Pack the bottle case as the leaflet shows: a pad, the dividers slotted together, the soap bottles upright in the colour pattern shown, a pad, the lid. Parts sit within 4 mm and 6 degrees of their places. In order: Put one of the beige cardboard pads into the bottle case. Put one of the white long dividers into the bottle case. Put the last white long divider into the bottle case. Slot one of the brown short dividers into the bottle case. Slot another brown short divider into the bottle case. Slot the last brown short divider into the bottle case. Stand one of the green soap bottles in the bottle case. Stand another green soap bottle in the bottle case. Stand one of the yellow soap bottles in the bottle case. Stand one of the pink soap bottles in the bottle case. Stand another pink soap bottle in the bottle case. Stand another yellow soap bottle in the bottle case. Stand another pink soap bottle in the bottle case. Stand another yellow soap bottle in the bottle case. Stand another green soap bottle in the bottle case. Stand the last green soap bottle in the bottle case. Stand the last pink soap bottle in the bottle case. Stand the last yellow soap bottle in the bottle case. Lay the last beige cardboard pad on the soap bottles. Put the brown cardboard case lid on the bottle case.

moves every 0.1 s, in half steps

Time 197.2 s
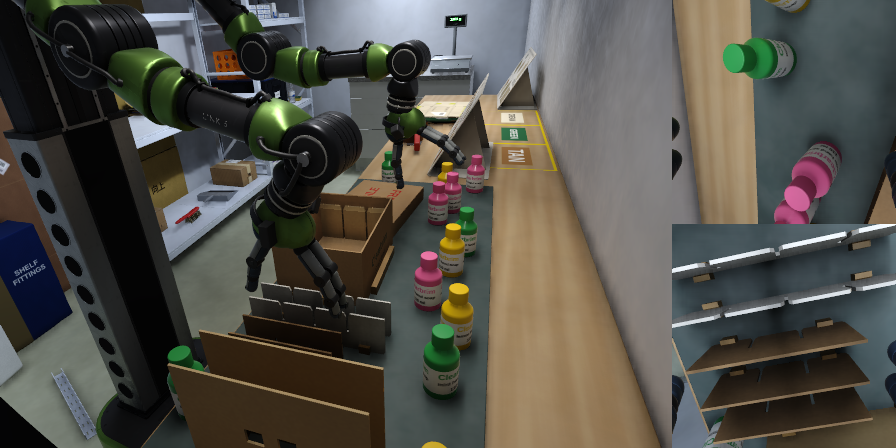C527 R479591374500600500591500458126t500425646i512574647m488574647e421505402 L546581467543588480420548537126t500575645i512426647m488426647e457519509

R495496503t500501500i500499500m500499500 L497498502t500499500i500501500m500501500
R512490493494500490500t500509500i500491500m500491500 L499500510497490499500t500491500i500509500m500509500
R536476482486500471500t500512500i500488500m500488500 L503500521494472497500t500488500i500512500m500512500
R551456476480500456500t500511500i500489500m500489500 L505502534490458494500t500489500i500511500m500511500
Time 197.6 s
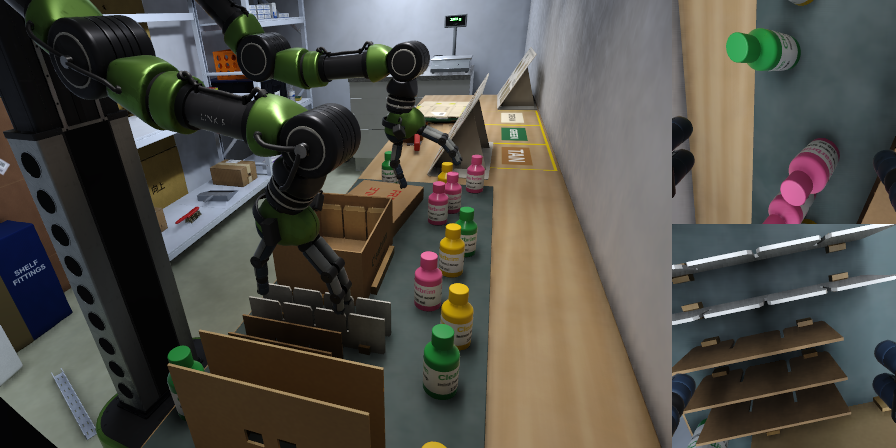C527 R483589371509599495590489458112t500435646i512564647m488564647e419508403 L547582469546587482418549528113t500566646i512436647m488436647e457519510

R549436477477500447500t500510499i500490499m500490499 L503502542488450495500t500489500i500511500m500511500
R544424480476500445500t500511500i500489500m500489500 L502502545486448496500t500498500i500502500m500502500
R516428488475496443500t500511500i500489500m500489500 L499504547487444498500
R481442499473490444500t500511500i500489500m500489500 L494504547486442499500t500496500i500504500m500504500
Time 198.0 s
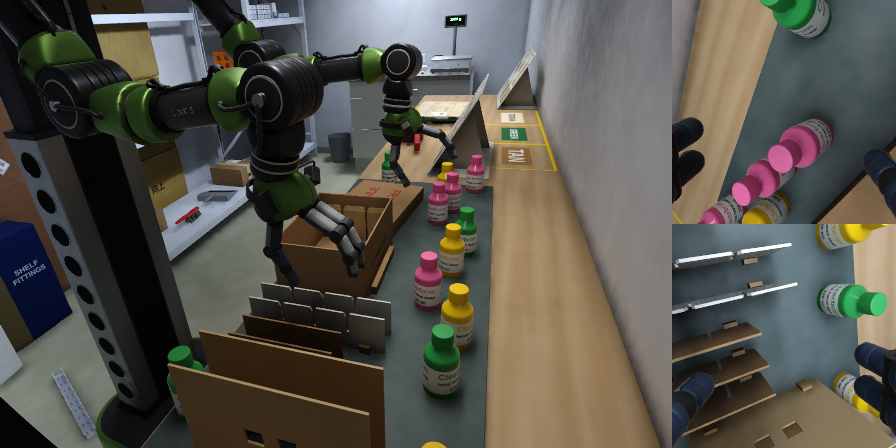C527 R491578368537591483583459462090t500446646i512553647m488553647e406522409 L548582476552585490415552501103t500561646i512441647m488441647e453523514

R443456509474482446500t500505500i500496500m500496500 L489506550484440500500t500496500i500504500m500504500
R402468526472476451500i500498500m500498500 L485504555482434501500
R367478541471470457500t500504500i500497500m500497500 L477504557480428505500t500497500i500502500m500502500
R349474551469470462500t500513499i500490499m500490499 L469504559479422507500t500487501i500509501m500509501
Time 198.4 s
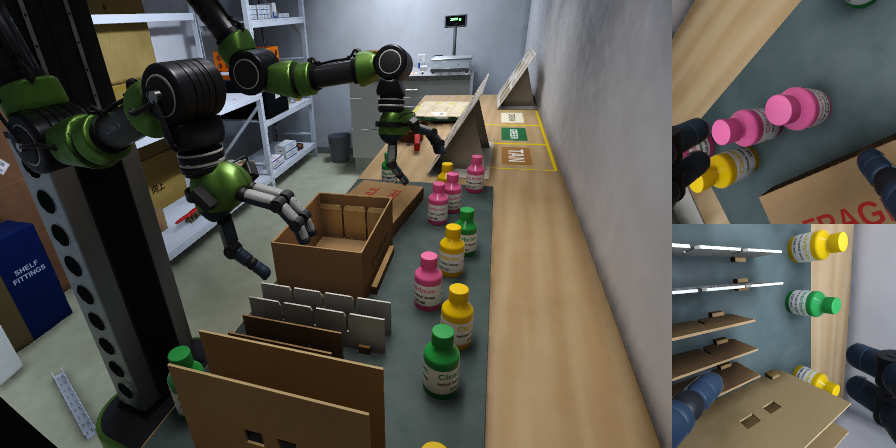C527 R474571372568570477568429484077t500453646i512547647m488547647e379538421 L545583487551586504424548457094t500556646i512445647m488445647e448528519

R356464554471470468500t500503500i500498500m500498500 L461506557476422511500t500498500i500502500m500502500
R379458550473476476500t500499500 L456506552476422514500t500491500i500508500m500508500
R406462542479482484500 L450506546473422518500t500505499i500497499m500497499
R444474527486490492500t500497500 L447504540472424520500
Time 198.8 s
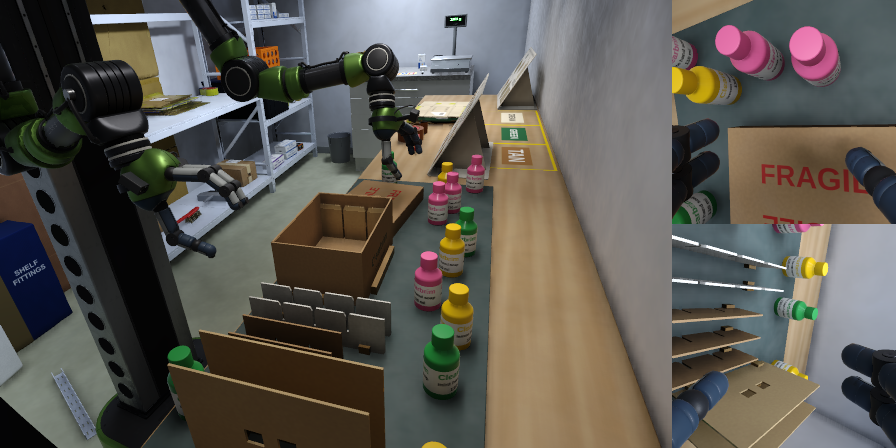C527 R454563380580556478558419504074t500454646i512545647m488545647e351543436 L537584496539591513450533419084t500551646i512450647m488450647e441533524

R475488512 L443502533471426521500
L439498526470426524500
L433496520467428528500
L429490513467430530500
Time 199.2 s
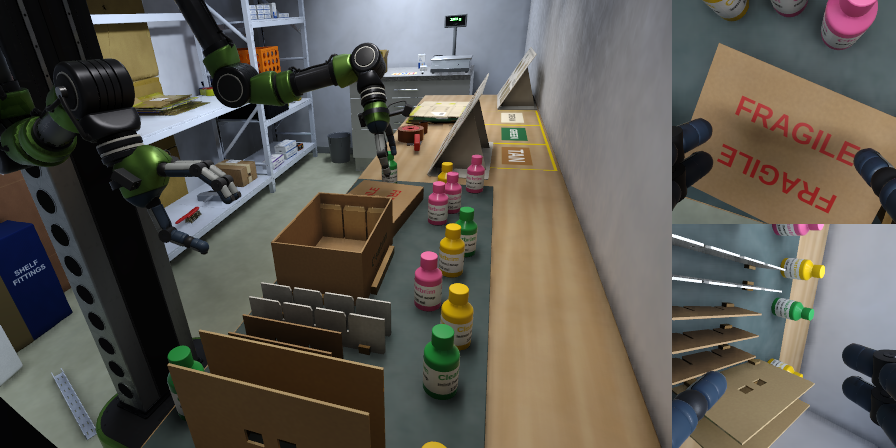C527 R452563381580555477558419507075t500454646i512545647m488545647e348543439 L526585500519598508488510401091t500555646i512446646m488446646e434537529

L426486507465432531500
L427478500462434535500
L427474493461436536500
L430466487460438539500
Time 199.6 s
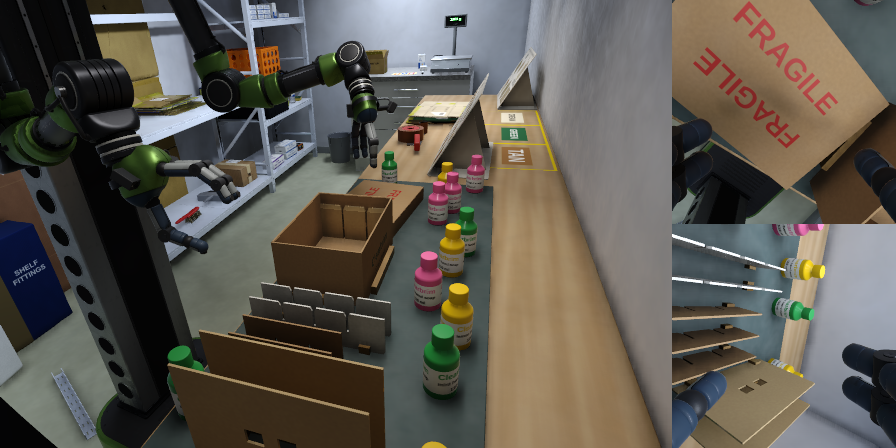C527 R452563381580555477558419507075t500454646i512545647m488545647e348543439 L513581500499599489528490405091t500555646i512446646m488446646e425540532

L430460482458440540500
L433452478456444541500
L437448478458450540500
L447450479462460535500
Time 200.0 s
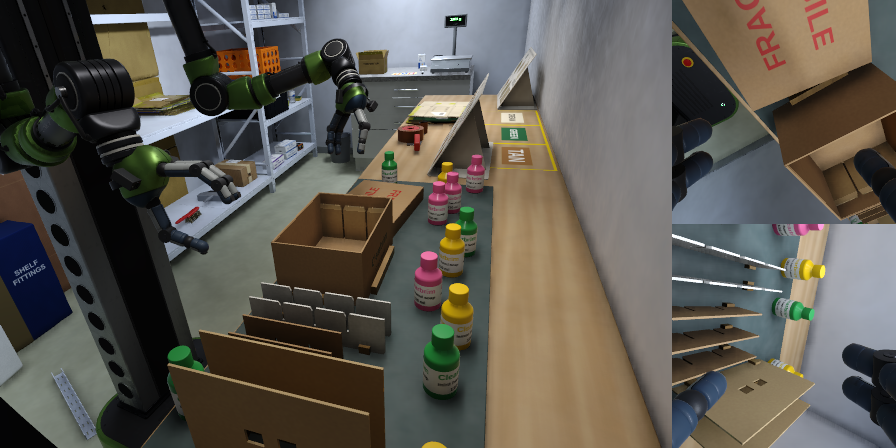C527 R452563381580555477558419507075t500454646i512545647m488545647e348543439 L502574496485592464558479422091t500555646i512446646m488446646e415542535

L458456482468468529500
L473472490480480518500
L488486495
hold
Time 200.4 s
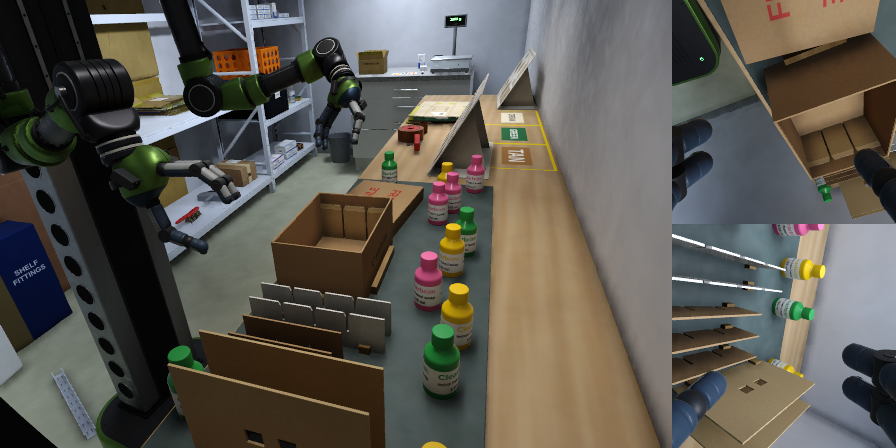C527 R452563381580555477558419507075t500454646i512545647m488545647e348543439 L497568493480584449572478435091t500555646i512446646m488446646e411543535

hold
hold
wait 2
R496498500 L496498500
R496498500 L494498501
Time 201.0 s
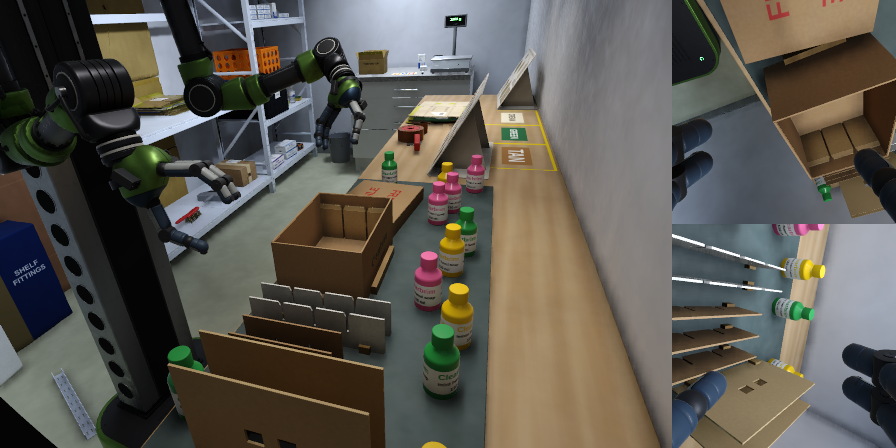C527 R452563381580555477558419507075t500454646i512545647m488545647e348543439 L497568493480584449572478435091t500555646i512446646m488446646e411542535

R496498500
hold
hold
hold
B503499501
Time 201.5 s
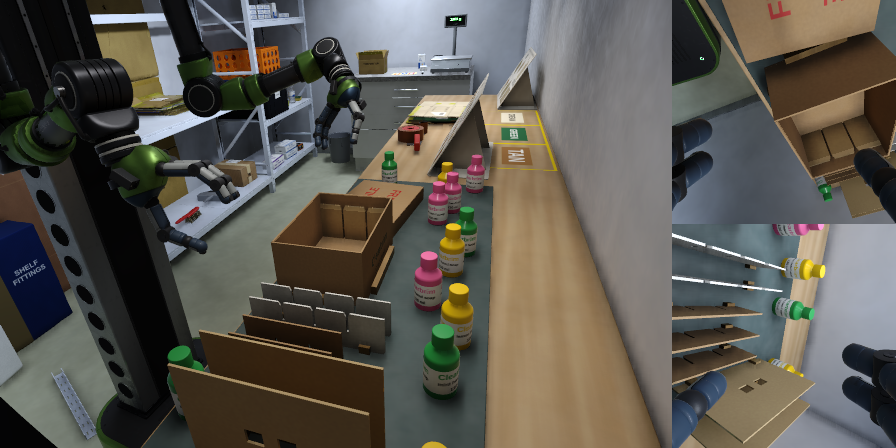C527 R452563381580555477558419507075t500454646i512545647m488545647e348543439 L497568493480584449572478434091t500555646i512446646m488446646e410543535

B513497505
B526495511
B538493516
B545491519
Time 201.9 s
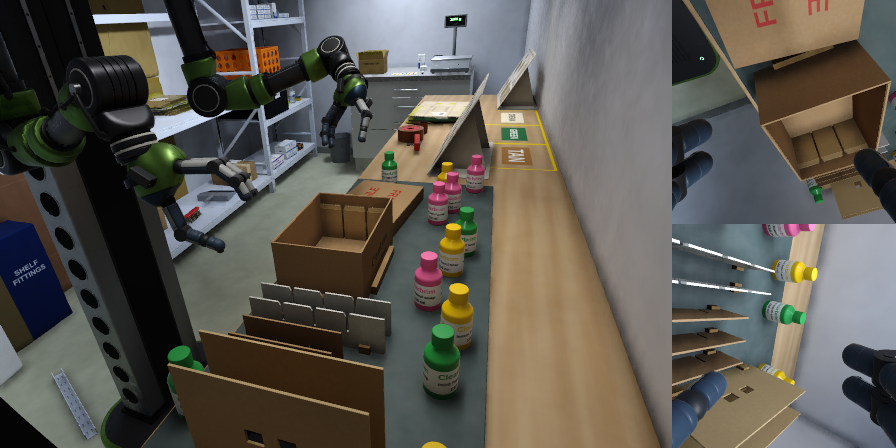C527 R462562379581555480557418508075t500454646i512545647m488545647e357543433 L503567492482584448574477437091t500555646i512446646m488446646e418543531

B548491520
B546491520
B539492517
B528494512
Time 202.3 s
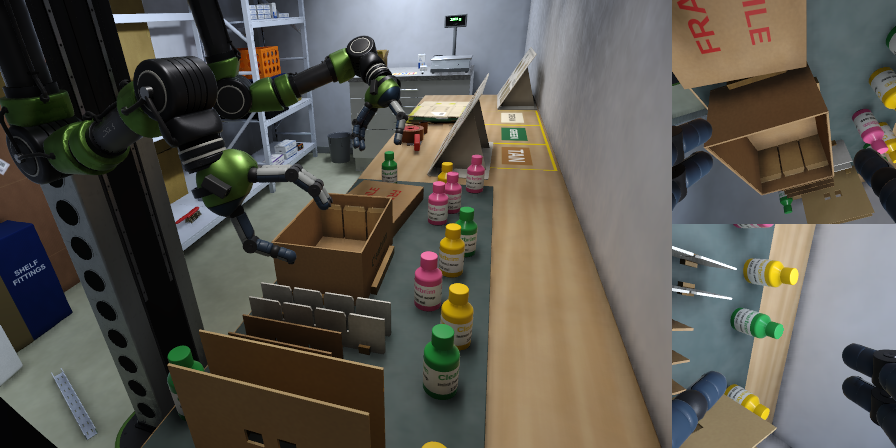C527 R487563372582556485558419511075t500454646i512545647m488545647e377543421 L522568487484584448578478441091t500555646i512446646m488446646e431543523

B514498506
hold
hold
hold
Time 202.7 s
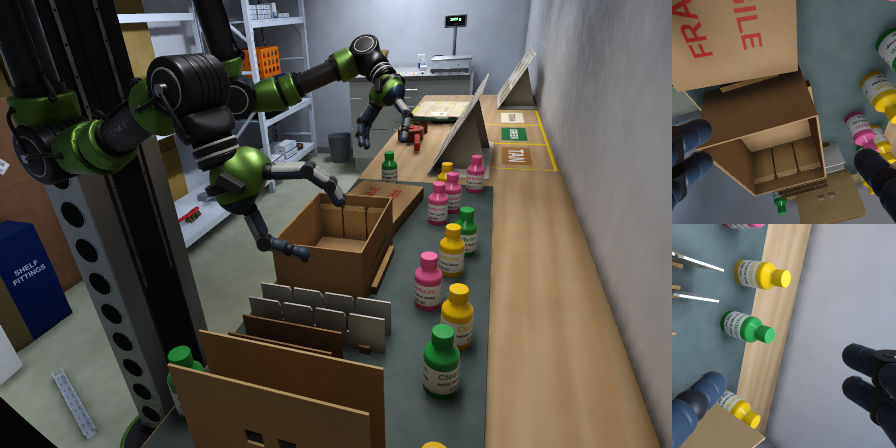C527 R490562372582555485557419512075t500454646i512545647m488545647e380543420 L523567488485584447578477442091t500555646i512446646m488446646e433543521

hold
hold
hold
hold
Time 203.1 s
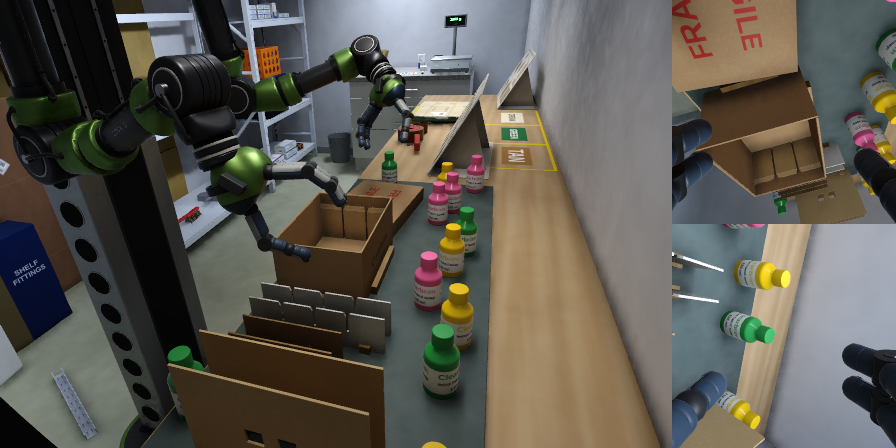C527 R491563372582555485557419512075t500454646i512545647m488545647e381543419 L524568488485584448578478442091t500555646i512446646m488446646e434543521

hold
hold
hold
hold
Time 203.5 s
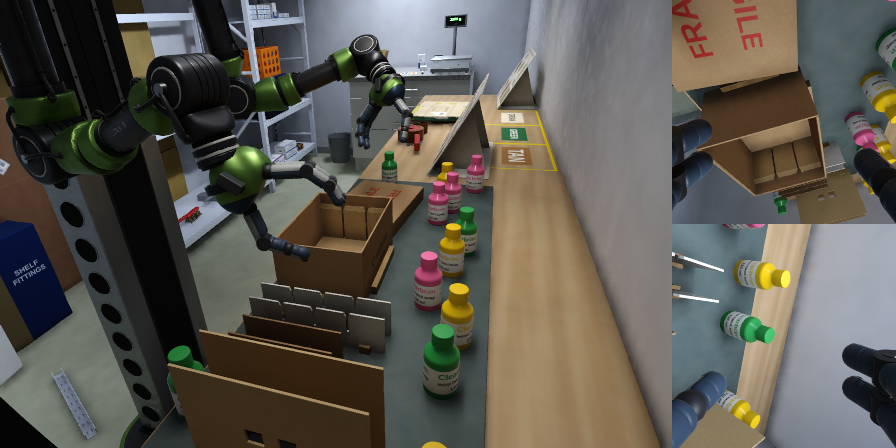C527 R490562372582555485557419512075t500454646i512545647m488545647e381543419 L523567488485584447578477442091t500555646i512446646m488446646e434543521

hold
R498470497496500493500t500505500i500495500m500495500
R495446491496504484500t500512500i500488500m500488500
R493462479504510470500
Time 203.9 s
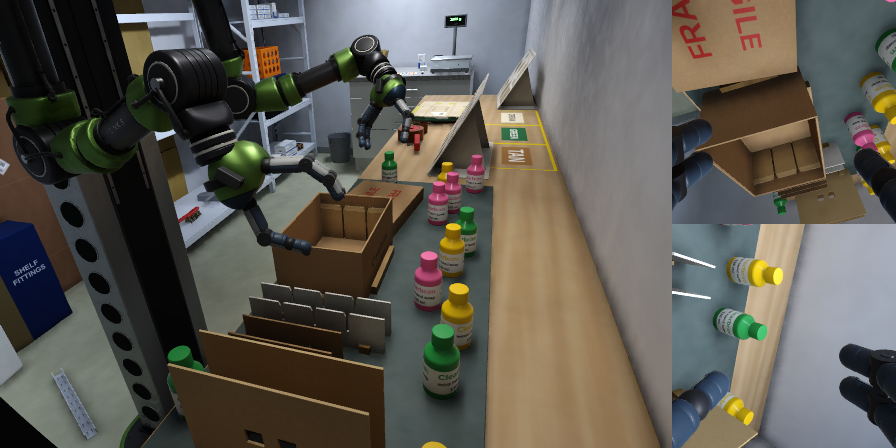C527 R490558371584552484554417513066t500458646i512541647m488541647e380543420 L524568488485584448578478442091t500555646i512446646m488446646e434543521

R491504468518518458500t500512500i500488500m500488500
R491536468529526447500t500512500i500488500m500488500
R492546474537530440500t500512500i500488500m500488500
R493546483540534436500t500513500i500487500m500487500
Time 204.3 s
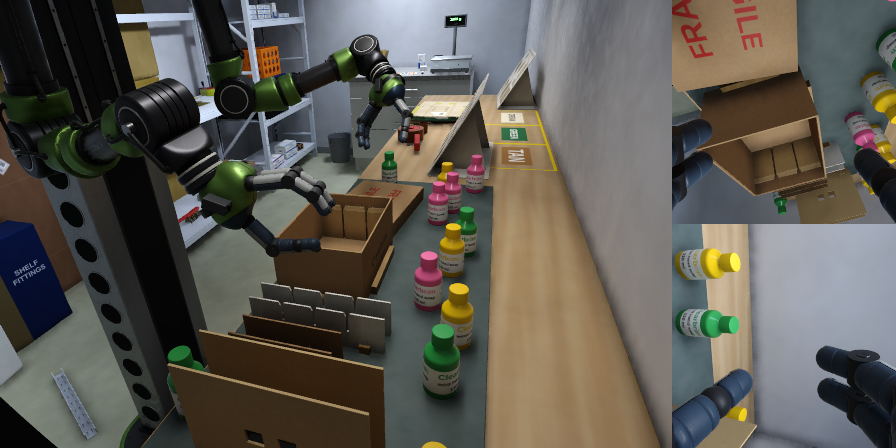C527 R490561366593529478529404495037t500473646i512527647m488527647e373542426 L524568488485584448578477442091t500555646i512446646m488446646e434543521

R495544487540538436500t500504499i500497499m500497499
R494542490541540438500t500511496i500491497m500491497
R494540490542542440500t500503499i500497499m500497499
R494540490544544440500t500510497i500492498m500492498
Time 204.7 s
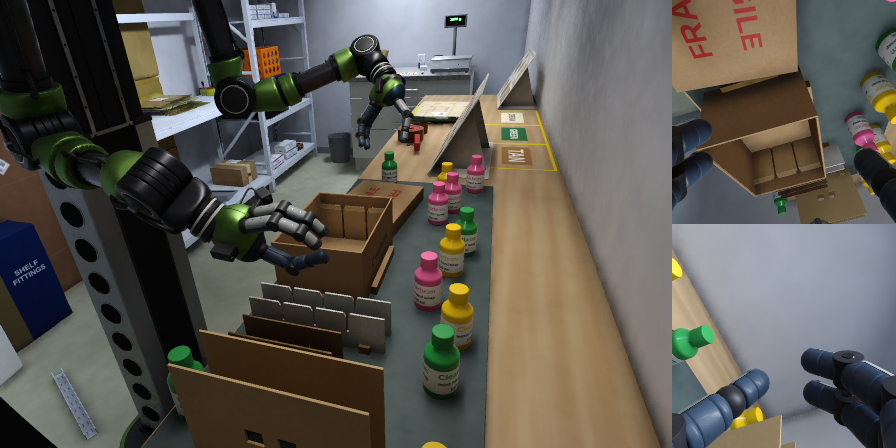C527 R490568364592502460488406469018t500483643i512518645m488518645e367540431 L524568488485584448578478442091t500555646i512446646m488446646e434543521

R495540491544546443500t500514495i500489497m500489497
R497540490546548447500t500498501i500501501m500501501
R497538490545550449500t500501500i500498500m500498500
R497538490544552452500t500490505i500506503m500506503
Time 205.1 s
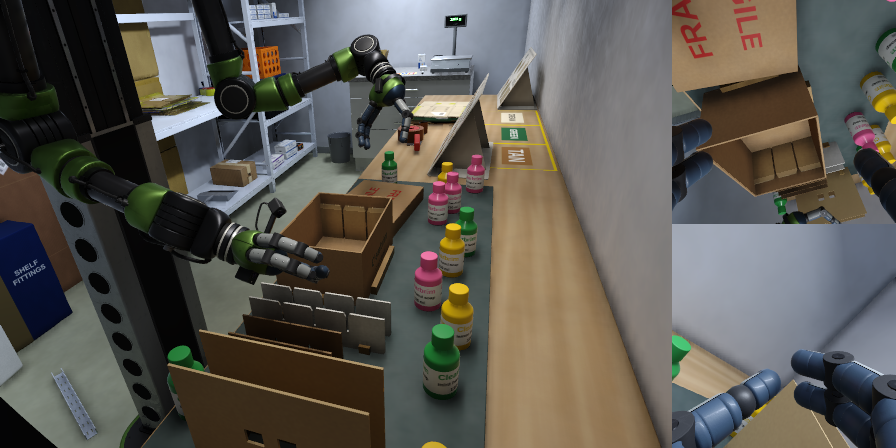C527 R489574361574488434448428455010t500487643i512514645m488514645e366540427 L524568488485584448578478442091t500555646i512446646m488446646e434543521

R500538491543554455500t500494503
R500536491541558458500
R501534490541562463500
R500534488541566467500t500499500
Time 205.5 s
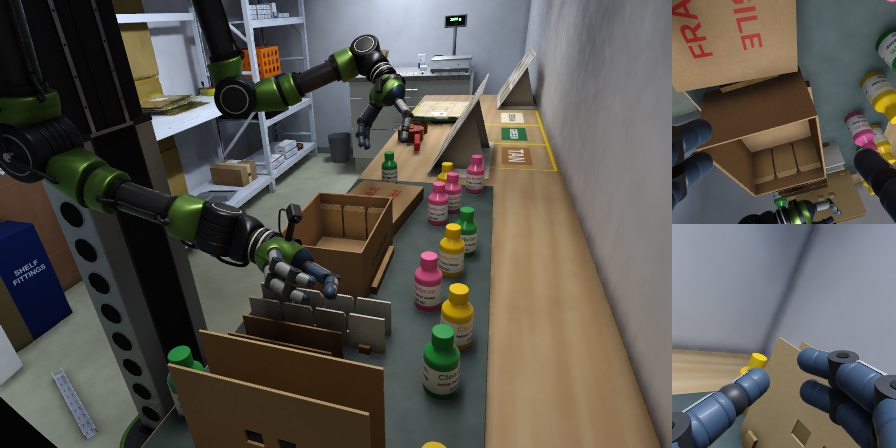C527 R489580359544492410418457463018t500482646i512517647m488517647e373542419 L524568488485584448578478442091t500555646i512446646m488446646e434543521

R501534490540568473500
R501534490537570477500
R501532490536572482500
R503530489534572487500
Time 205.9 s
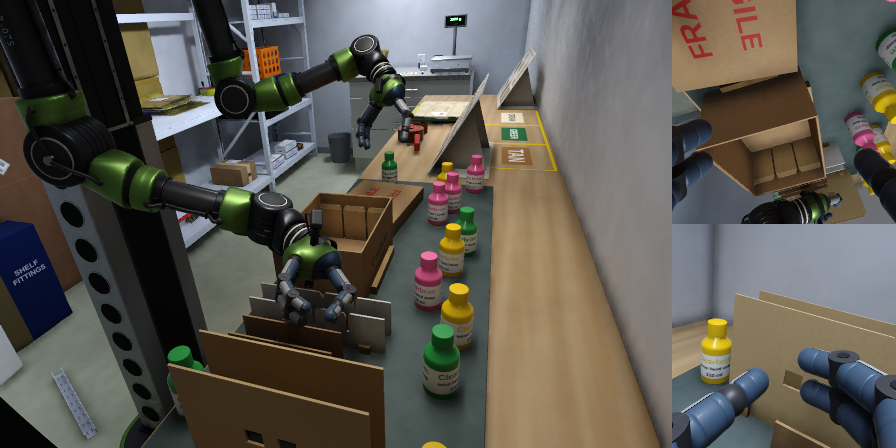C527 R489587357509508401404474489019t500481646i512517647m488517647e390543416 L524568488485584448578478442091t500555646i512446646m488446646e434543521

R502530487532568496500
R501540481523554508500
R495546475514538517500
R494536481506520515500
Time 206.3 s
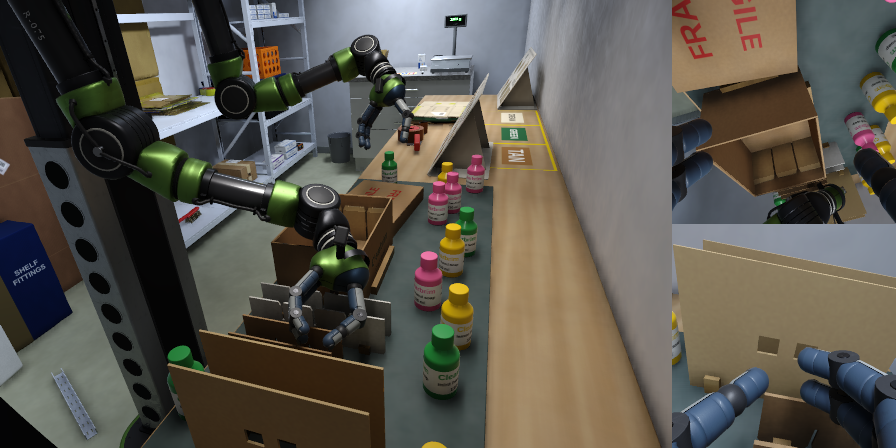C527 R488595354470524408407473524019t500481646i512517647m488517647e410540415 L524568488485584448578478442091t500555646i512446646m488446646e434543521

R496516489
hold
hold
hold
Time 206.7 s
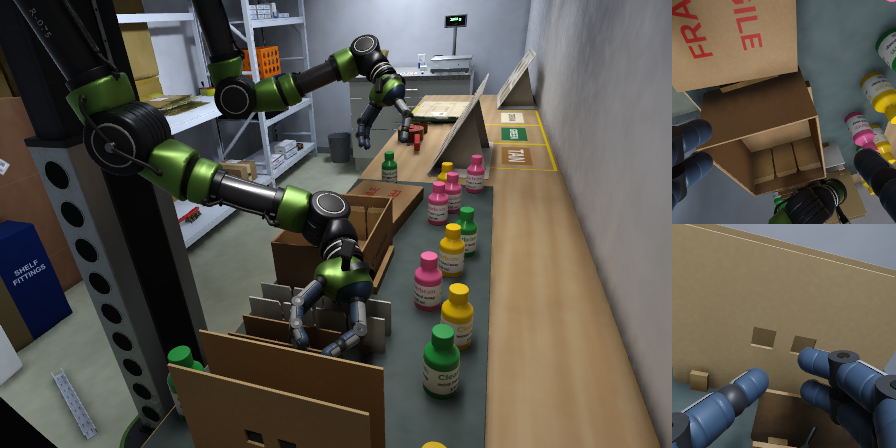C527 R488597353465524409409469527019t500481646i512517647m488517647e414539414 L524568488485584448578478442091t500555646i512446646m488446646e434543521

hold
hold
hold
R499500498
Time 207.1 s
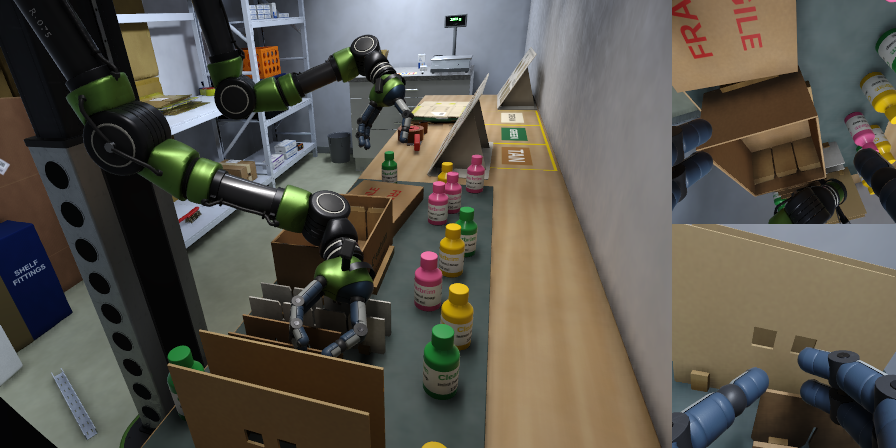C527 R488597353465524409409469527019t500481646i512517647m488517647e414539414 L524568488485584448578478442091t500555646i512446646m488446646e434543521

hold
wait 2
Ri500485494
hold
Ri500485494
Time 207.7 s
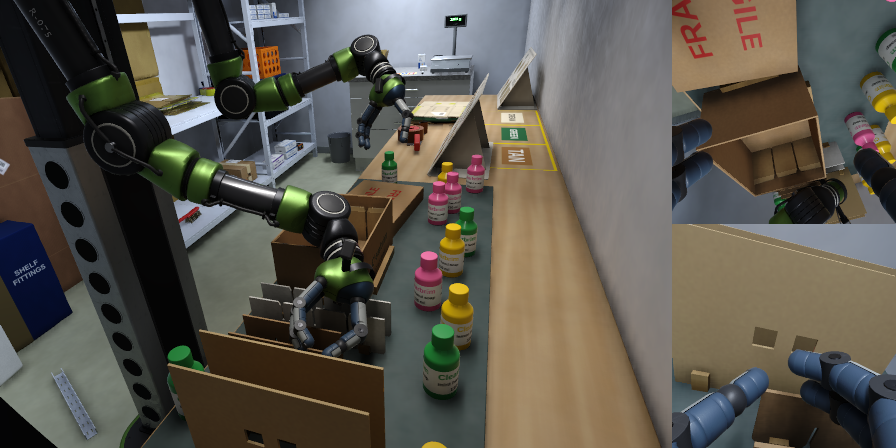C527 R488597352466524409409469527016t500481646i512511644m488517647e414539414 L524568488485584448578478442091t500555646i512446646m488446646e434543521

Ri500486492
Ri500486492
Ri500488492
Ri500491493
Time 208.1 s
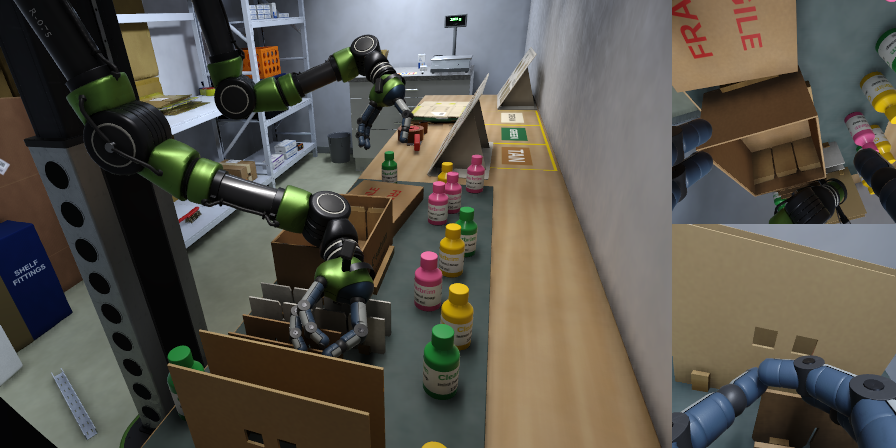C527 R488597352466524409409469527007t500481646i512494636m488517647e414539414 L524568488485584448578478442091t500555646i512446646m488446646e434543521

Ri500495494
Ri500497495
Ri500497495
Ri500497495
Ri500498495
hold
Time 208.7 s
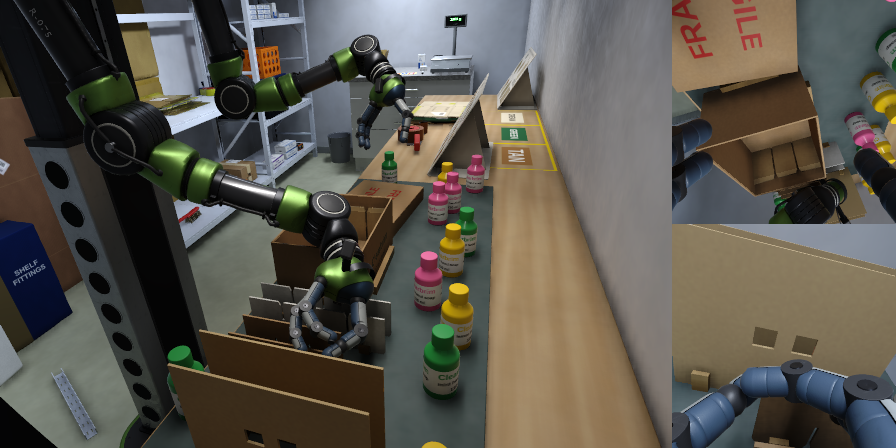C527 R488597352466524409409469527003t500481646i512486625m488517647e414539414 L524568488485584448578478442091t500555646i512446646m488446646e434543521

R496500498
R489504476
R482510455
R476512442
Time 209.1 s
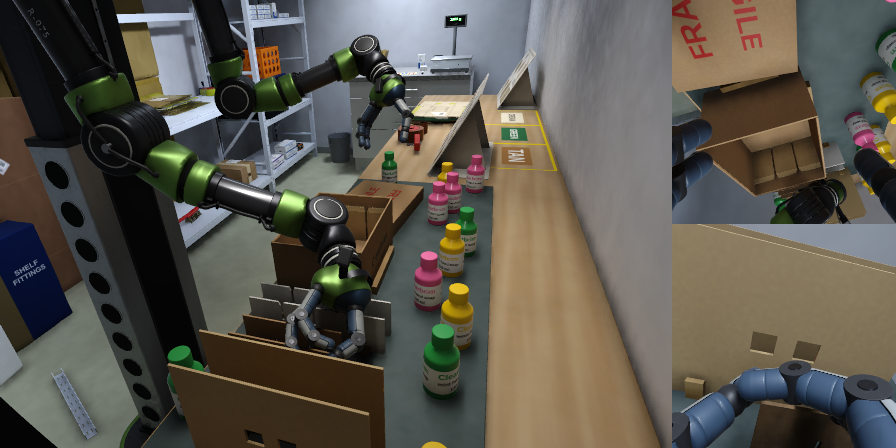C527 R486598348465524409409469527003t500481646i512485623m488517647e413539413 L524568488485584447578478442091t500555646i512446646m488446646e434543521

R475512440
R478508446
R481504454
R484500463
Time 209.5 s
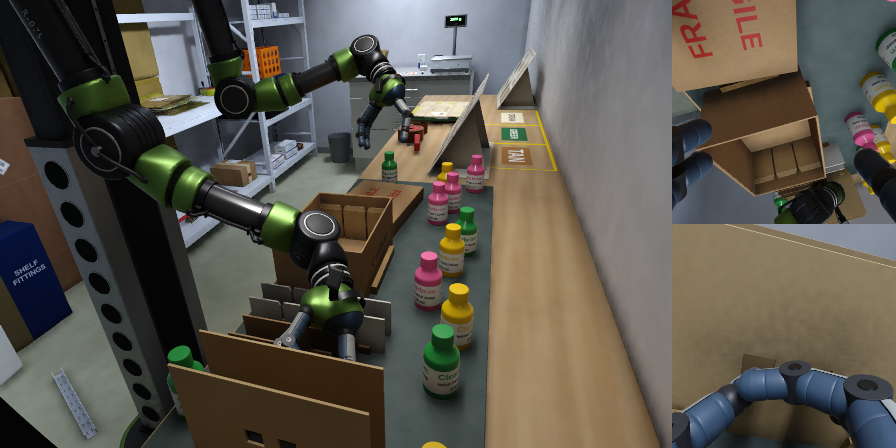C527 R483600338465524409409469527003t500481646i512485623m488517647e412539411 L524568488485584448578478442091t500555646i512446646m488446646e434543521

R488498470
R492498482500500500500
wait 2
R497498499
hold
Rm500496501
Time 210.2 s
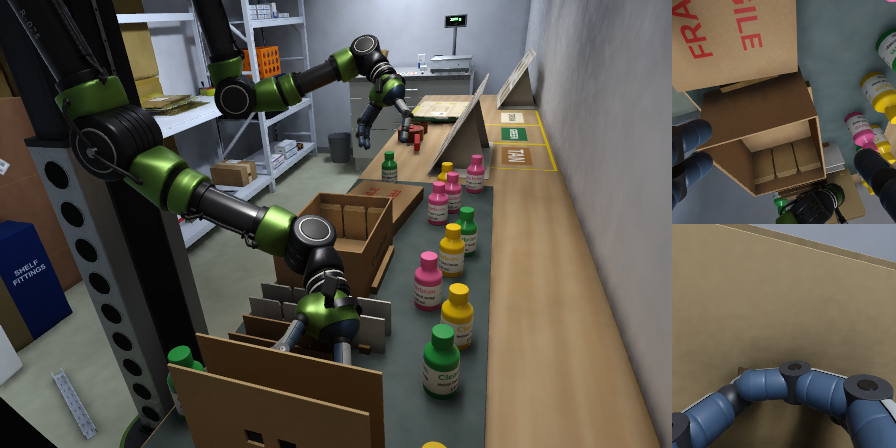C527 R482600335465524409409469527003t500481646i512485623m488517647e411540410 L524568488485584448578478442091t500555646i512446646m488446646e434543521

Rt500507500m500492498
Rt500506500m500492497
Rt500507500
Rt500508499i500499499
Rt500509498
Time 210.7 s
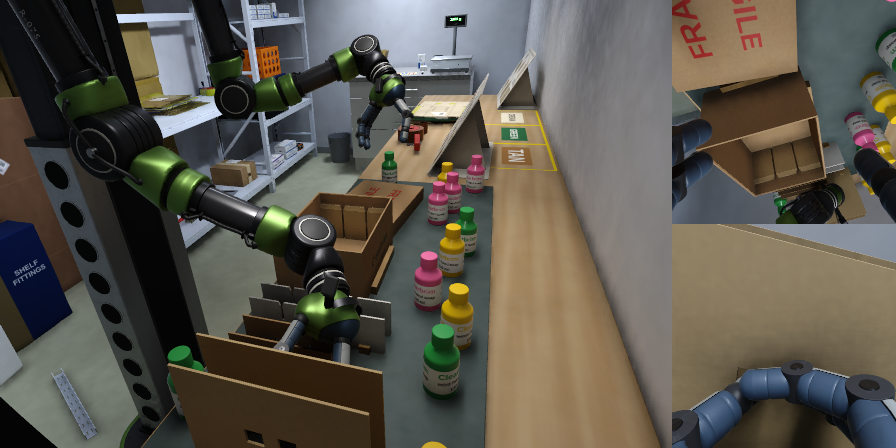C527 R482600335465524409409469527000t500485647i512486624m488514646e411540410 L524568488485584448578478442091t500555646i512446646m488446646e434543521

Rt500510496
Rt500508496
Rt500506497
Rt500504497
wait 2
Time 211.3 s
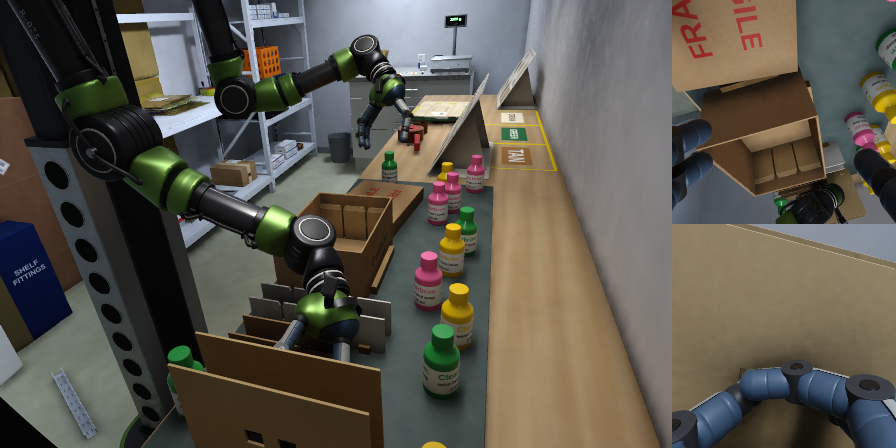C527 R482600335465524409409469527000t500486645i512486624m488515646e411540410 L524568488485584448578478442091t500555646i512446646m488446646e434543521

hold
R498476501
R498456501
R498440501501498497500
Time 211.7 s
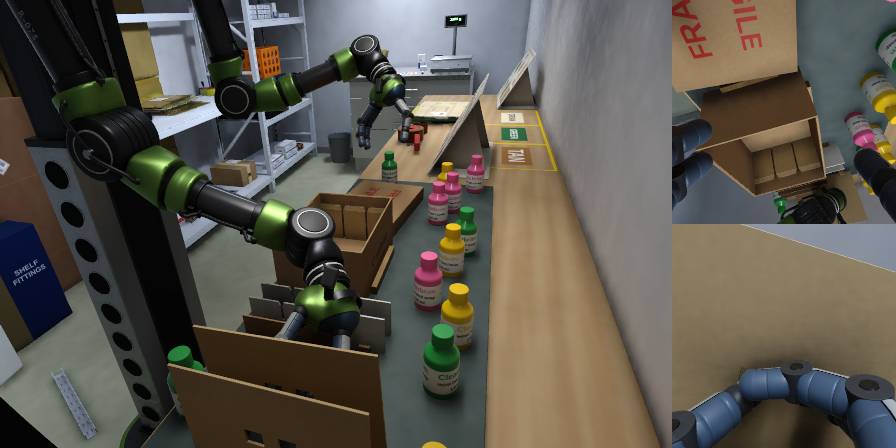C527 R482595335465524409409469527000t500486645i512486624m488515646e409540410 L524568488485584448578478442091t500555646i512446646m488446646e434543521

R497434502500496491500
R496428505496488477500
R495424512493480463500
R497418527490470450500
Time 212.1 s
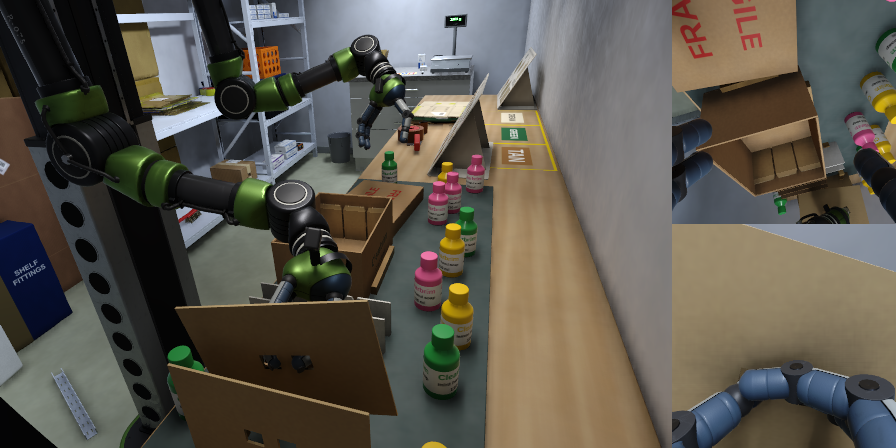C527 R482583336477527407403484519000t500486645i512486624m488515646e399542413 L524568488485584448578478442091t500555646i512446646m488446646e434543521

R499412542490460446500
R500412560494452448500
R500416573497444454500
R503424586501438461500
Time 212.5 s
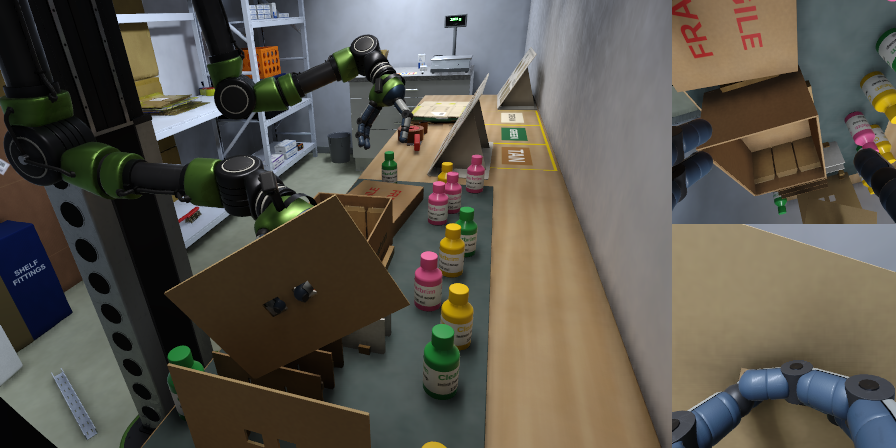C527 R483570345508527404401512495000t500486645i512486624m488515646e378543419 L524568488485584447578478442091t500555646i512446646m488446646e434543521

R505432594502434467500
R506440604507432475500
R508446611511430482500
R511454616514430492500
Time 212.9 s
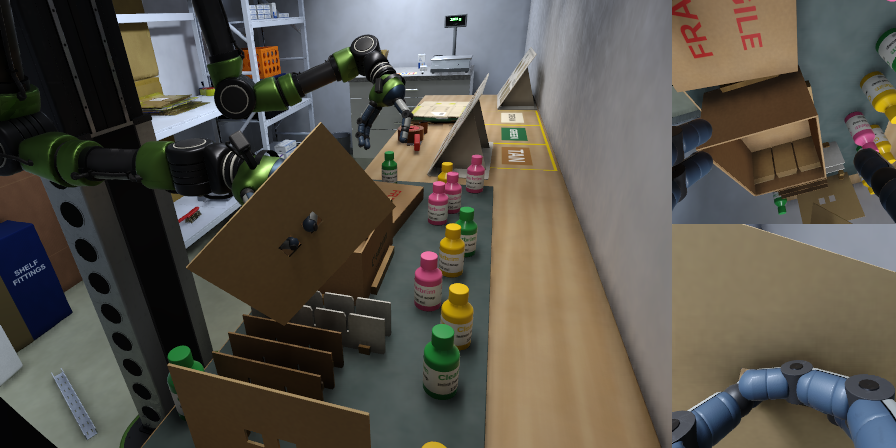C527 R486558365553526419416530454000t500486645i512486624m488515646e360539423 L524568488485584448578478442091t500555646i512446646m488446646e434543521

R511460618516430500500
R512470619518430511500
R514478623518430520500
R515488625516432528500
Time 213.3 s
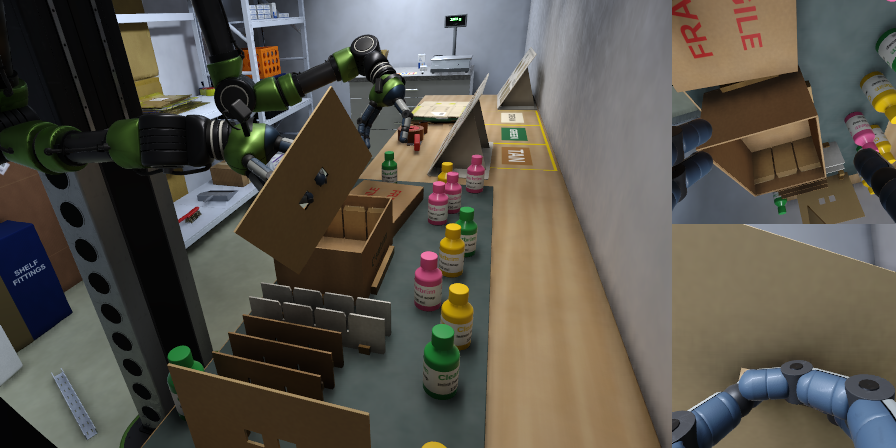C527 R489552387579536451440532427000t500486645i512486624m488515646e352536427 L524568488485584448578478442091t500555646i512446646m488446646e434543521

R514496623513434534500
R515504620508436542500
R516510617503440546500
R515518616499444551500
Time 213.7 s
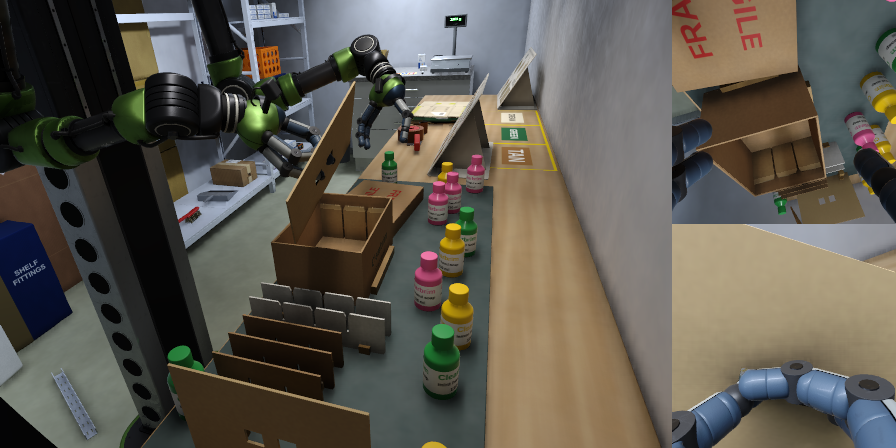C527 R492553409580557482464523410000t500486645i512486624m488515646e357538424 L524568488485584448578478442091t500555646i512446646m488446646e434543521

R516526613494448554500
R516536606491452558500
R515546600486456561500
R515558591484464564500
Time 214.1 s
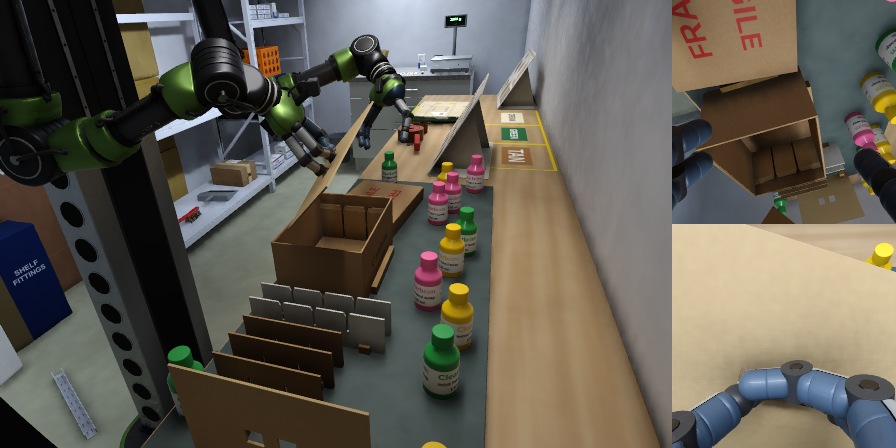C527 R495560428559581498485508401000t500486645i512486624m488515646e374542418 L524568488485584448578478442091t500555646i512446646m488446646e434543521

R515568579480470566500
R512572562480478566500
R510572545478486563500
R506564527480492555500
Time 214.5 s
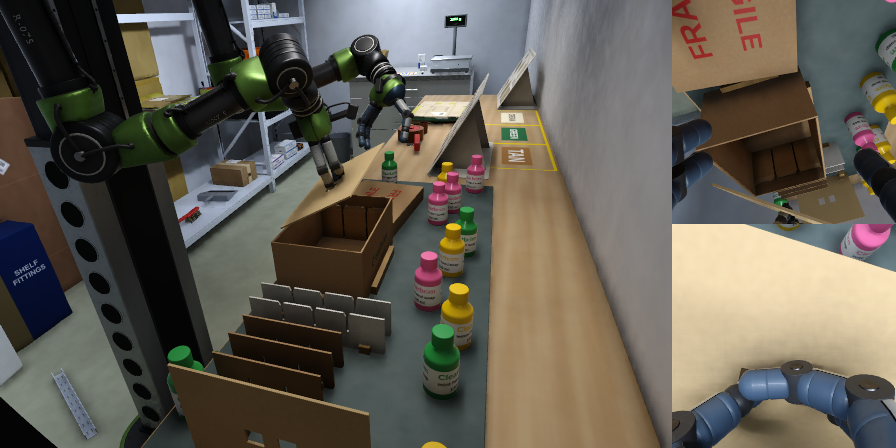C527 R496574438524597492497492400000t500486645i512486624m488515646e397543417 L524568488485584448578478442091t500555646i512446646m488446646e434543521

R503552514483494547500
R499532507490498531500
hold
hold
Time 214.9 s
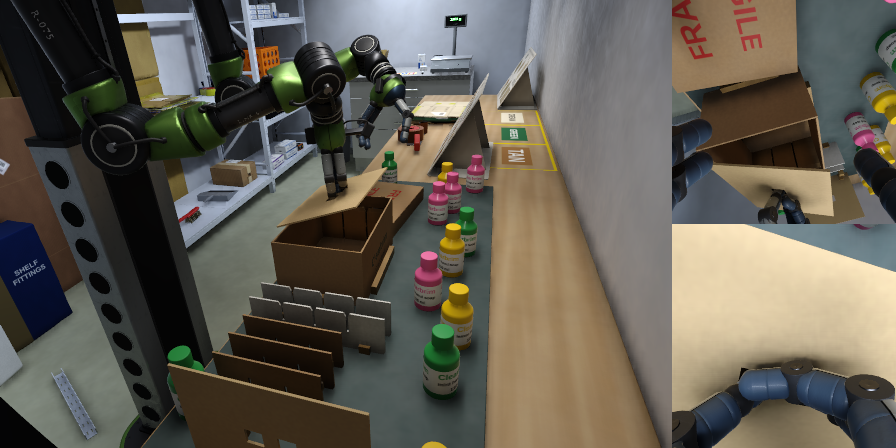C527 R496579440507599486501486401000t500486645i512486624m488515646e408541419 L524568488485584448578478442091t500555646i512446646m488446646e434543521

hold
hold
R498512497504498500500
R499528494507498501500
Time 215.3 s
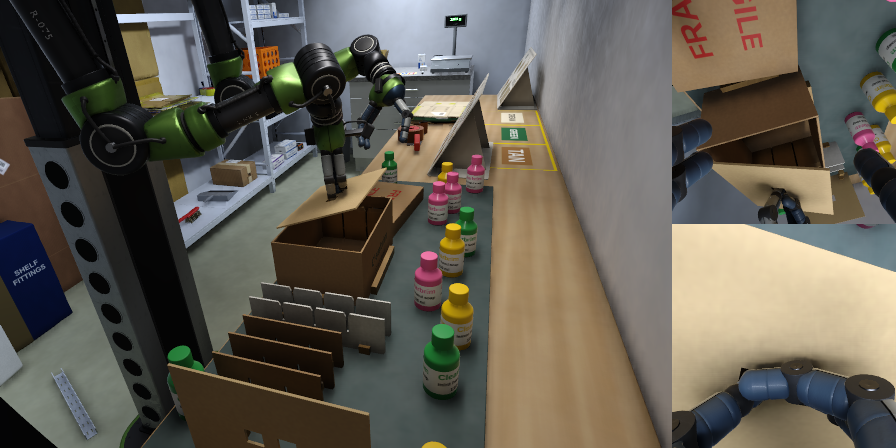C527 R496580439507599487501487401000t500486645i512486624m488515646e408541419 L524568488485584447578478442091t500555646i512446646m488446646e434543521

R496540493507498501500
R495548496504498500500
R495560498
R496574500
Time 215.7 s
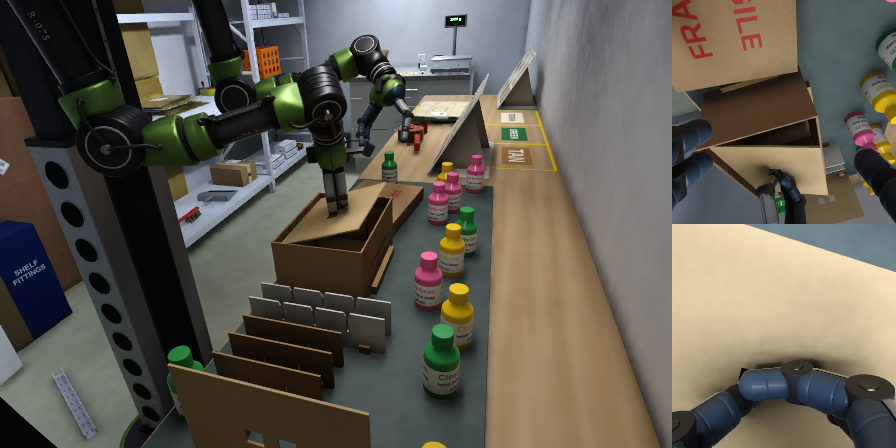C527 R496590439507599490502490401000t500486645i512486624m488515646e407541419 L524568488485584448578478442091t500555646i512446646m488446646e434543521

R496584500
R496586500
R496584500501500502500
R496578500502500503500
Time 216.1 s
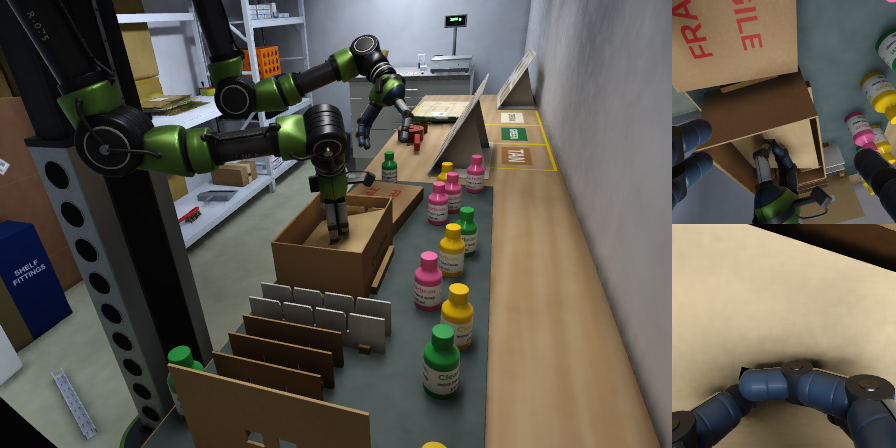C527 R496605439506599490502490401000t500486645i512486624m488515646e407541418 L524568488485584448578478442091t500555646i512446646m488446646e434543521

R497564499502500503500
R497550499503500505500
R499534498504500507500
R502524499504500511500
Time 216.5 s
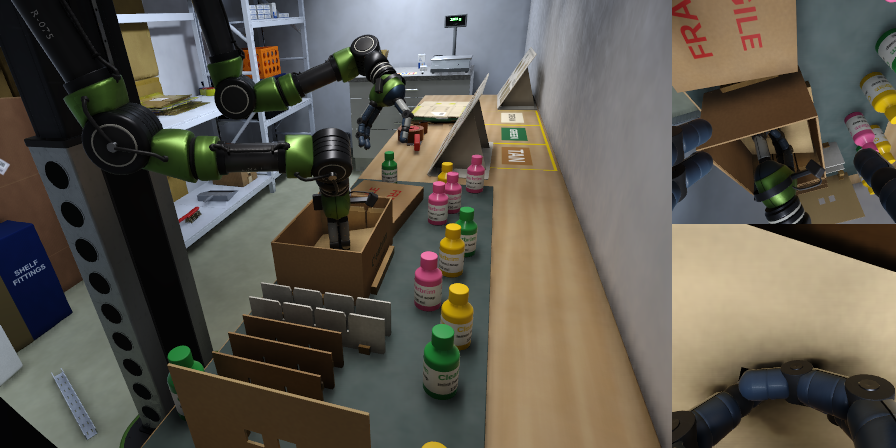C527 R496614439502600492503492400000t500486645i512486624m488515646e410540419 L524568488485584448578478442091t500555646i512446646m488446646e434543521

R503518498504500511500
R502514496504500511500
hold
hold
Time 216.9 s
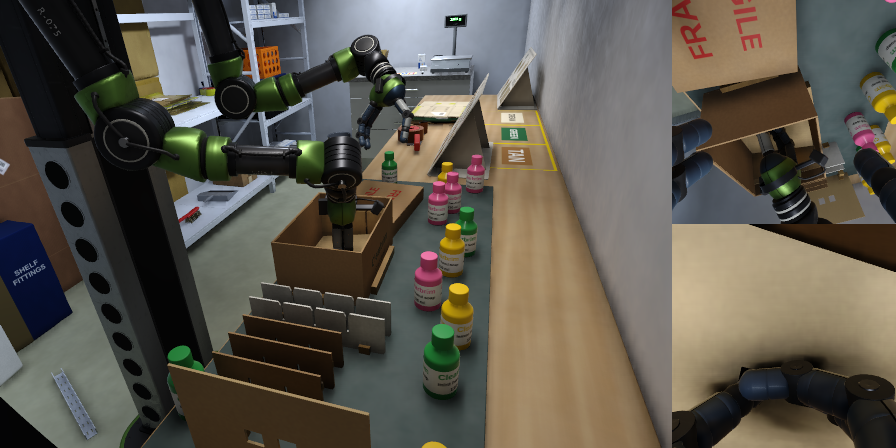C527 R496616439496600494503494400000t500486645i512486624m488515646e415539419 L524568488485584448578478442091t500555646i512446646m488446646e434543521

hold
hold
hold
Rt500496500m500502500
Rt500493500m500504500
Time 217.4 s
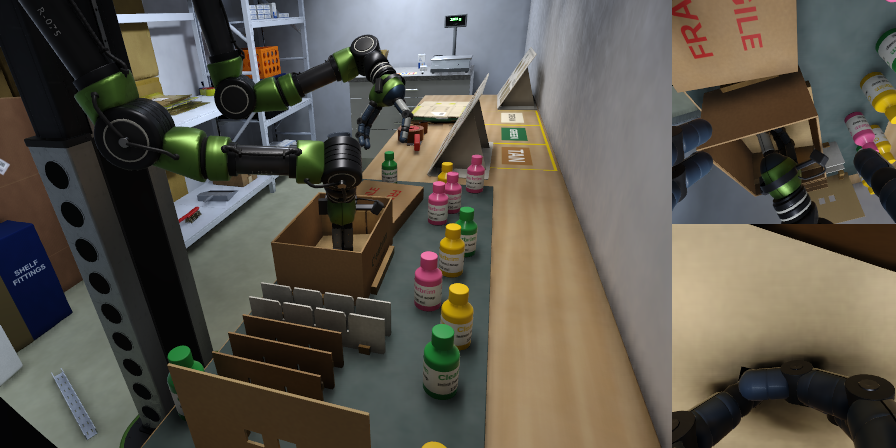C527 R496616439496600494503494400000t500486645i512486624m488515646e415539419 L524568488485584447578478442091t500555646i512446646m488446646e434543521

Rm500505500
Rt500495500m500503500
Rt500499500m500500501
Rt500501501
hold
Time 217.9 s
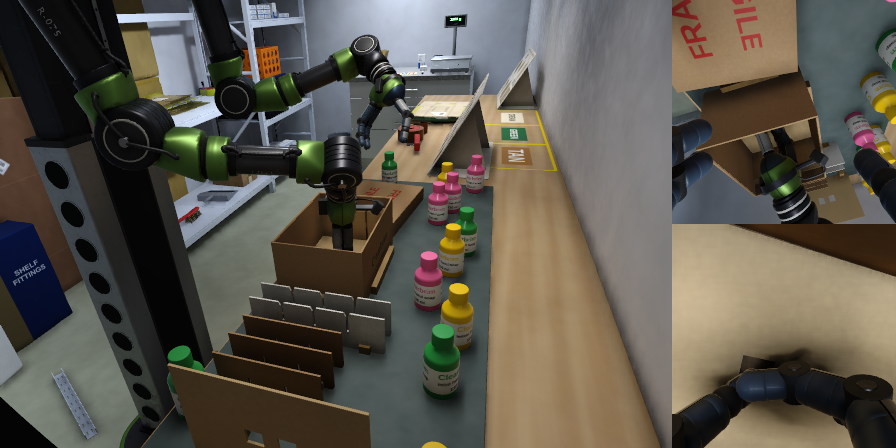C527 R496616439496600494503494400005t500480645i512485623m488519647e415539419 L524568488485584447578478442091t500555646i512446646m488446646e434543521

R498500501m500499500
hold
hold
R497498499
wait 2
R497468499t500501500i500522520m500499500
